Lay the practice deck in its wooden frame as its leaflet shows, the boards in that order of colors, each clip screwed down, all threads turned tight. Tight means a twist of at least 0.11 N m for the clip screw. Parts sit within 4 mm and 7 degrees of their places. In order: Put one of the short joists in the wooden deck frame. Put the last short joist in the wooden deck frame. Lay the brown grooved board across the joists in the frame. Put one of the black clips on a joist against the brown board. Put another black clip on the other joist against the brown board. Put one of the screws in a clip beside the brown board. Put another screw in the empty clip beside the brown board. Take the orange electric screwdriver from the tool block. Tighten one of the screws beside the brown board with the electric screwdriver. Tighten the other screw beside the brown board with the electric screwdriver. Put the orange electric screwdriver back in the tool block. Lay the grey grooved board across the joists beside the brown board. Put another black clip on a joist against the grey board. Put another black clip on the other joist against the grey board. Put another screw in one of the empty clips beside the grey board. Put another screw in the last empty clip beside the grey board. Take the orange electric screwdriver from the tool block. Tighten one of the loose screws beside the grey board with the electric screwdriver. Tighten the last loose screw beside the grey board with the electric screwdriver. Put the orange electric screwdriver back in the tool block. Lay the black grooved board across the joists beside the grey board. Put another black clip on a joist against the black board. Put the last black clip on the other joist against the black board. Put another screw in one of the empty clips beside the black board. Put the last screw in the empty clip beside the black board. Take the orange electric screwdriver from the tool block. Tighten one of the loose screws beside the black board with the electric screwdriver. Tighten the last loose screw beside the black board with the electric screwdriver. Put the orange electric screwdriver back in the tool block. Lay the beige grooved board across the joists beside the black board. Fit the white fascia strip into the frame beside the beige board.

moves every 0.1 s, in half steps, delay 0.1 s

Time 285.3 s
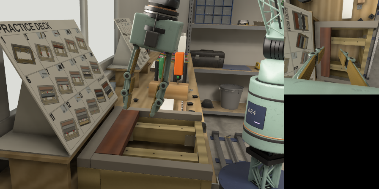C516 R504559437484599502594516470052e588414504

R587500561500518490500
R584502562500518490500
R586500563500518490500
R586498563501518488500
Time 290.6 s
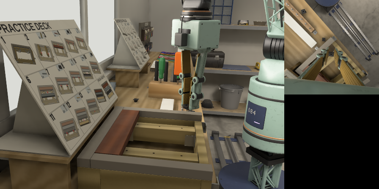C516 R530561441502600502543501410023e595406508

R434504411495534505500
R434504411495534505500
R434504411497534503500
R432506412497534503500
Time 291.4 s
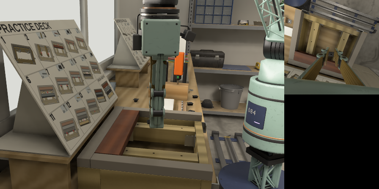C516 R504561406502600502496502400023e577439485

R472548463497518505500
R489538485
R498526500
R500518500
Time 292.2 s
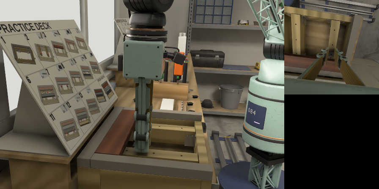C516 R499571400500600500485500401023e574446481

R489504502
R483506502
R481506504
R479504503
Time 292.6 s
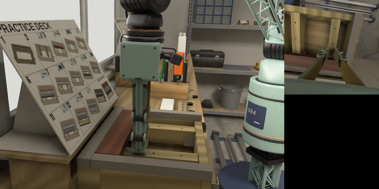C516 R496572400500600501485501401023e572449481

R481502502
R485502503
R491502502500500500510
R492500500500500502509
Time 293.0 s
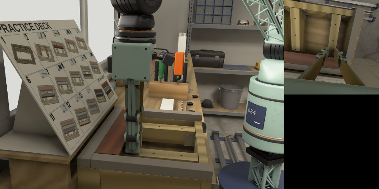C516 R493573401501600500485500401023e570451481

hold
hold
hold
hold
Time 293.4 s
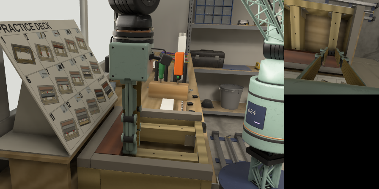C516 R492573401500600500485500401032e570451481

R500500500
hold
hold
R500480500
R501460506
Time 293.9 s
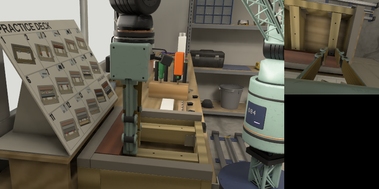C516 R492573401500600500485500401032e570450481

R502452527
R500464553500502500500
R502480580
R502494599500504498500
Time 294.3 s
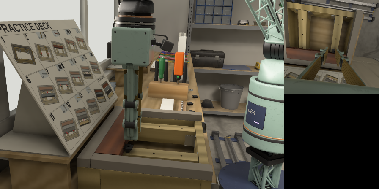C516 R492564411499600500484500401032e573439489

R502500607
R502500607502504499500
R502498605
R502500605502504499500
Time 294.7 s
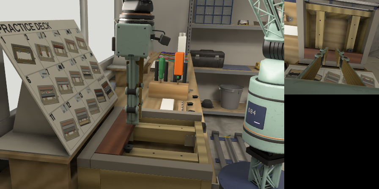C516 R493564435499600499481499402032e574425503

R502500605
R502500605502504499500
R502500605
R502500605504504499500
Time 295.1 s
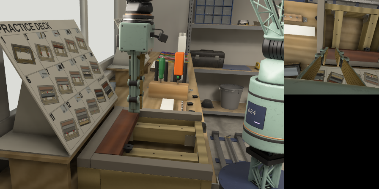C516 R494564455499600498479498402032e575415516

R500502605
R502502605504502499500
R502500605502504499500
R502500605502504499500
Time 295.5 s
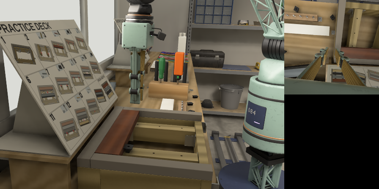C516 R494565478499600499477498403032e576408529

R500500605504504499500
R500500605
R500500605504502499500
R502502605502504499500
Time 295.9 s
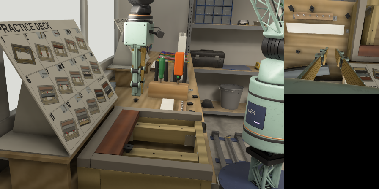C516 R495565504499600499474498403032e577403542

R503502603
R502500605504504499500
R502502605504504499500
R501508603
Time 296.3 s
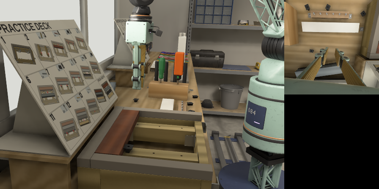C516 R496565527499600498471498404032e577399554

R500520597504504499500
R500534588
R501552574504502499500
R501560558502502500500
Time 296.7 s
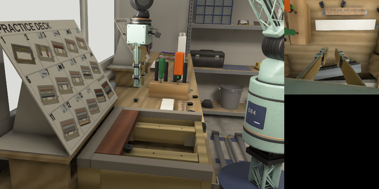C516 R496571544500600499470499405032e573400563

R501554533
R499538514504502501500
R501522502
R500516500
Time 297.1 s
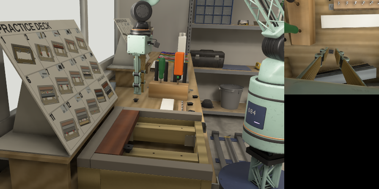C516 R496581551500600499468499405032e568404565

hold
hold
hold
R500500500
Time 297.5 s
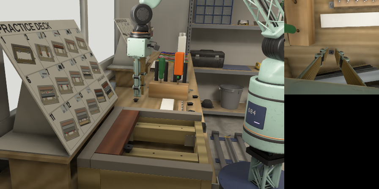C516 R496582551500600500468500405032e568404564

R500502500
R500506500
R500514500
R498522500
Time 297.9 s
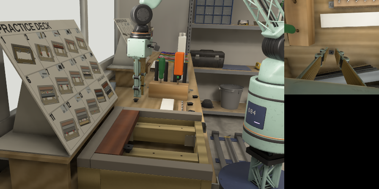C516 R496584551500600500468500405032e567405564

R498526500
R498524500
R500520500
R500512500
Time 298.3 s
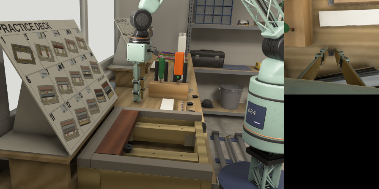C516 R496589551500600500468500405032e563408563

R500506500
hold
R500502500500500500468
hold
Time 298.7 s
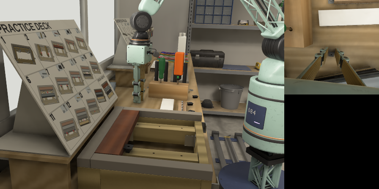C516 R496590551500600500468500405032e563409563

hold
hold
hold
hold
hold
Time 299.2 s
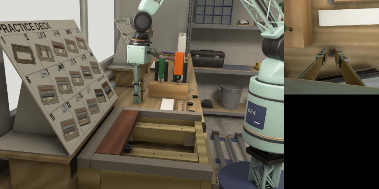C516 R496590551500600500468500405023e563409563

hold
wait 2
R499472494
R500444482
R505426460500498500500
